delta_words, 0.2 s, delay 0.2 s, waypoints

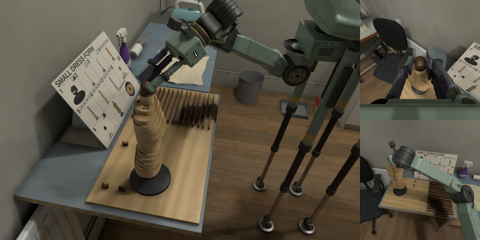R -58 366 566, -71 55 -44, -52 1 86, 29. Base. Camera 756, 3 65 76, 100 -4 0

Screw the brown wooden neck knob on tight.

R left 1 down 2 near 3 cw 17 close 3 B500500500
